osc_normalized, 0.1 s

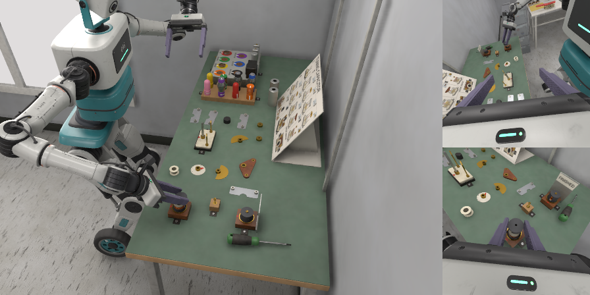R 435 -486 79, 58 41 -70, 57 -82 -1, 42. L 372 61 305, -1 -81 -59, -99 9 -11, 128. Base. Camera 631 -1267 1014, -6 74 -67, 100 9 1

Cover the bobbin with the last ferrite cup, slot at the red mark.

[-0.006, -0.002, -0.004, 0.000, 0.000, 0.000, 0.43, 0.000, 0.000, 0.000, 0.000, 0.000, 0.000, -1.00, 0.000, 0.000, 0.000]
